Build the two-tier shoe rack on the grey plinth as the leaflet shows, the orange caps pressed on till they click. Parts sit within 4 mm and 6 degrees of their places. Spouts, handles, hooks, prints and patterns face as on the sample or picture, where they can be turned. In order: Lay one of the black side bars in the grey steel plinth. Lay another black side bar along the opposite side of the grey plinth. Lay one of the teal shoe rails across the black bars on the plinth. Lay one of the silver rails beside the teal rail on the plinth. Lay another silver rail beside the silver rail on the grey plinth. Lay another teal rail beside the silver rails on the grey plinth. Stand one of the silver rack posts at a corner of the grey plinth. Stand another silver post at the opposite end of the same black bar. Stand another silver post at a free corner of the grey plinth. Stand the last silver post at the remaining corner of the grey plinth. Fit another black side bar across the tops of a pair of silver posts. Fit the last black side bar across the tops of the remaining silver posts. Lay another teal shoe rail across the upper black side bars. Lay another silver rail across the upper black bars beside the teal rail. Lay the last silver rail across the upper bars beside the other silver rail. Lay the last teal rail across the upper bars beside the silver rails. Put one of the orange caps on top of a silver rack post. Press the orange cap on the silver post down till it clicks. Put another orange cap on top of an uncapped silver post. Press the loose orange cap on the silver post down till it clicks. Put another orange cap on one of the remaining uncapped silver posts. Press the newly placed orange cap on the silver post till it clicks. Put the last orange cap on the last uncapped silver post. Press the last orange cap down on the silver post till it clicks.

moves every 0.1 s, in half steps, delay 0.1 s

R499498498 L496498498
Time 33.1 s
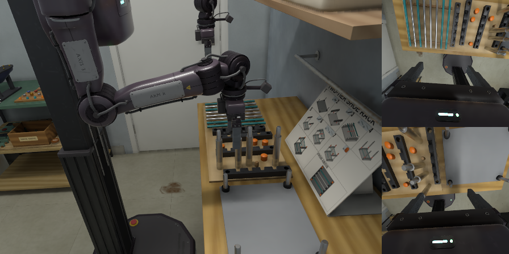C529 R522608421500600500499500400110e435567405 L511578517500600500499500400110e475483575

B501503505
R496500498 L499498498 B503510517
B505520533
B507529547
B508536558
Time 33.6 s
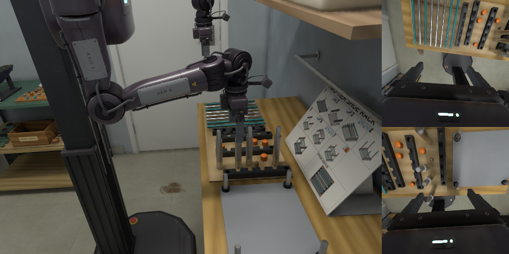C529 R527609437500600500509500400110e442567414 L507577531500600501509501400110e466483588

B508540564
B509542566
B509540564
B507535558
B506528547
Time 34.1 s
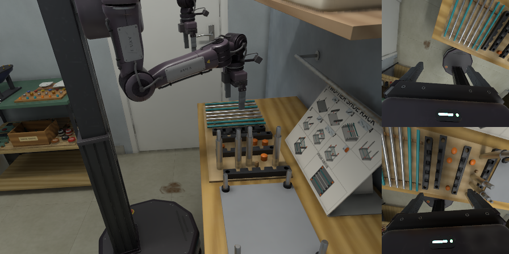C529 R531608489500600499533499406110e454567444 L488578576500600499533499406110e435483618

B504520533
B502511518
hold
hold
hold
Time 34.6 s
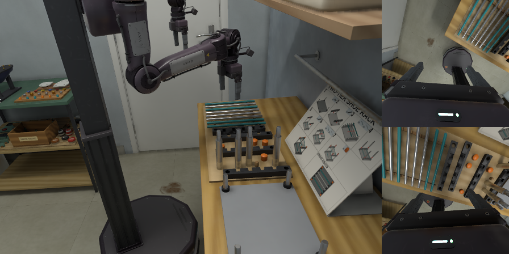C529 R530609501500600499539500408110e456567452 L482577584500600500539500408110e427483625

hold
hold
hold
hold
hold
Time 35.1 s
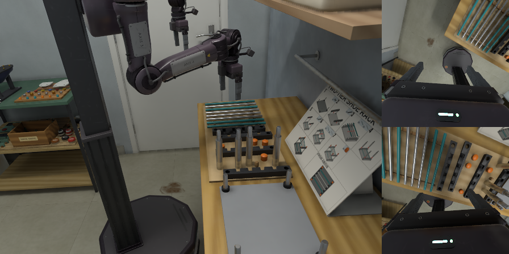C529 R530608502500600499539499408110e456567452 L482578585500600500539500408110e426483625

hold
R504514491502502499500 L500498496
R507528489502504496460
R512542486505508488460
R518552483507514480460
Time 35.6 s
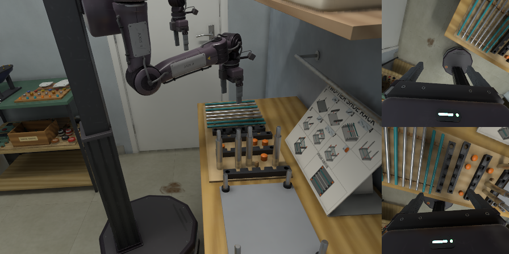C529 R532614500504600501536500407110e456567448 L482578585500600500539500408110e426483625

R519554482507518477500
R520548483508520474500
R518544483508520474460
R516542484508520474460
R519544484507520473500
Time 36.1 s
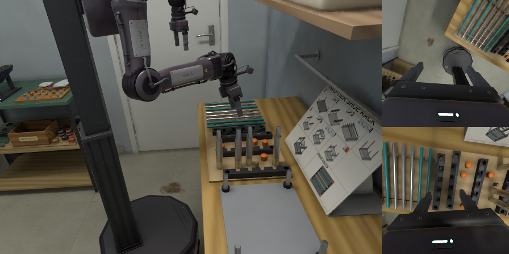C529 R538628495528596504517500401056e460564428 L482578585500600500539500408110e426483625

R519548482505520474500
R520552479502518476500
R519556477501516478500
R514548480502510487500
R506534487501502495500
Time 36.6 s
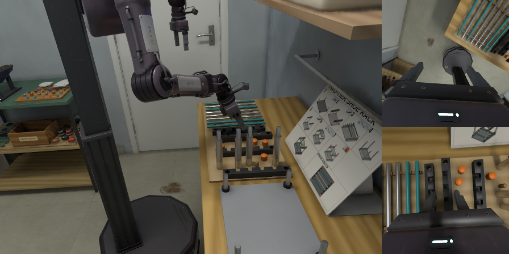C529 R543643490547588501501500400044e468562422 L482578585500600500539500408110e426483625

R503516493
hold
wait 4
R497498499
hold
hold
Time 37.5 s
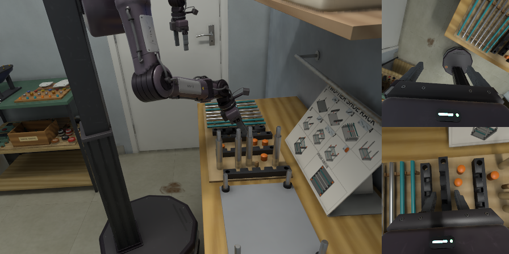C529 R544645489548588501502500400044e468562422 L482578585500600500539500408110e426483625

hold
R499508498
R499518498498500501500
R499528498
R499534498
R498530497
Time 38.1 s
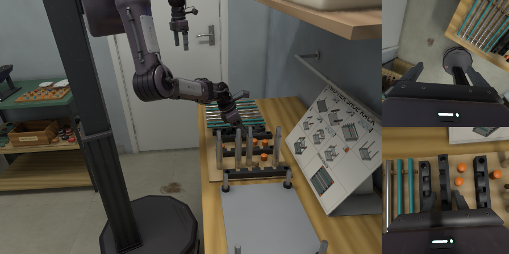C529 R544650489548588500502499400044e468563425 L482578585500600500539500408110e426483625

R499520498
R499508498
hold
R499500498502500499477
hold
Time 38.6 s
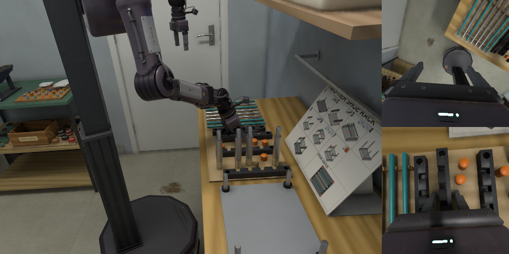C529 R544654489548588500502500400044e468563426 L482578585500600500539500408110e426483625

hold
R499498498
hold
hold
hold
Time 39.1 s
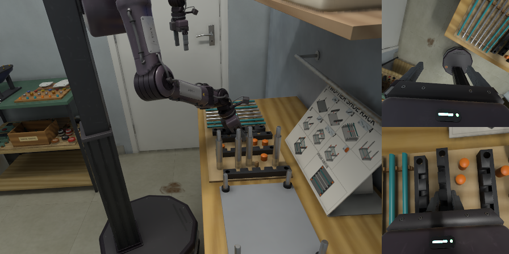C529 R544654489548588501502500400028e468563426 L482578585500600500539500408110e426483625

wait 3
R499480498
R498460497e505494481
R500434488
R497416476
R496410458
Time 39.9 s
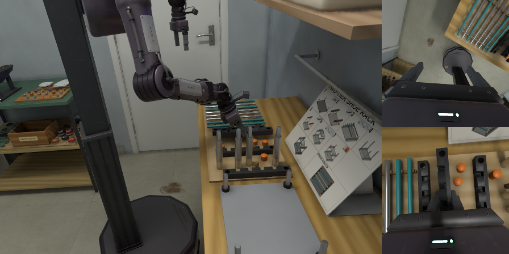C529 R544646488548588501502500400028e468562421 L482578585500600500539500408110e426483625

R498412441
R499414431
R498416429
R499416431
R499420428
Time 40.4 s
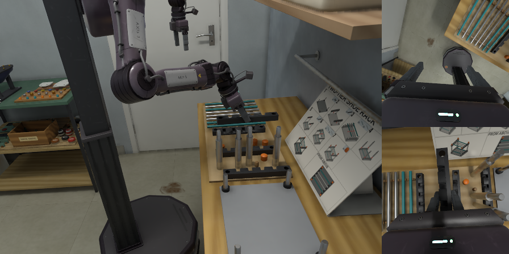C529 R543619471548588501502500400028e453554405 L482577584500600500539500408110e426483625

R499430419500502500500
R498442410
R498462399499502498500e430510555
R498482392
R496498388498502501500
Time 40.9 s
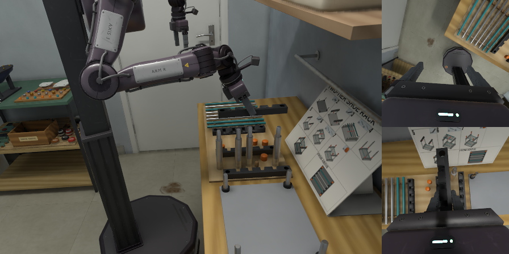C529 R543604446548588501501500400028e432556417 L482578585500600500539500408110e426483625

R496508388
R496516391
R495522394500502500500e502490476
R495524394
R496526395
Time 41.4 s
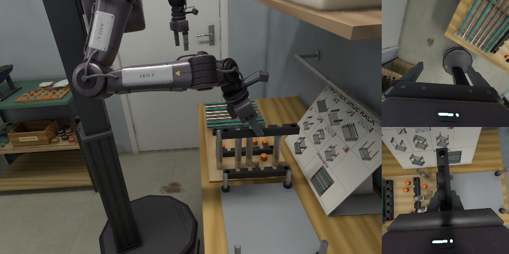C529 R542608416548588500500500400028e431555416 L482577584500600500539500408110e426483625

R496528395
R497526397
R497526397
R496528395
R494528396
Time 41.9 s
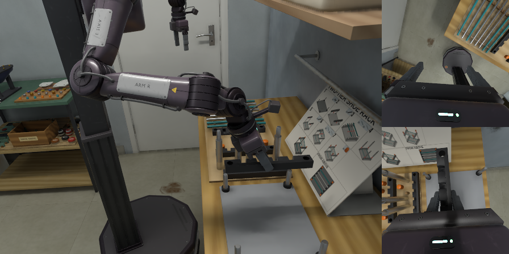C529 R542616387548588500500500400028e436551407 L482577584500600500539500408110e426483625

R495526398
R495526398
R495528398
R494536408
R494544422
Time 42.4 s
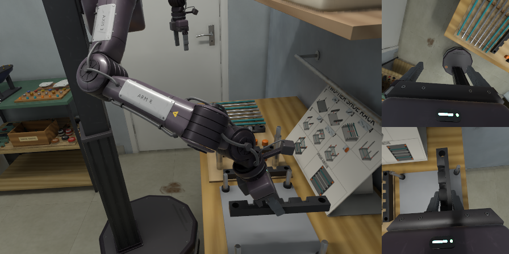C529 R541625358548588500500500400028e448546397 L482577584500600500539500408110e426483625

R495544456
R496536486497502499500
R496520500
hold
hold
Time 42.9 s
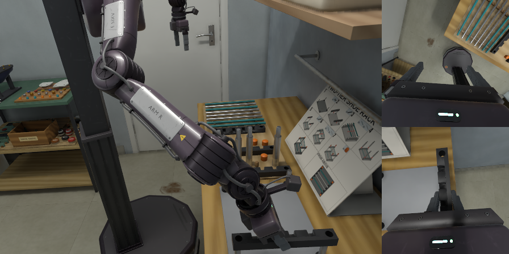C529 R541635350548588499500499400028e454546395 L482577584500600500539500408110e426483625

hold
R496504505
R496508509502498499500
R497512507
R498514501500500500500
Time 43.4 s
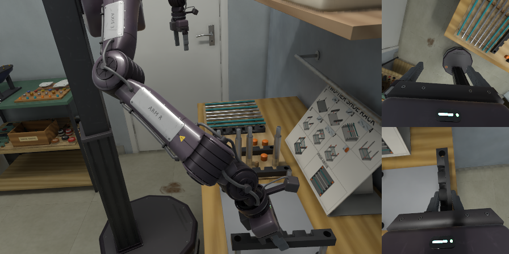C529 R540636351548588500500500400028e454546396 L482577584500600500539500408110e426483625

R497522499
R497532499
R497540499
R498542501
R498534501
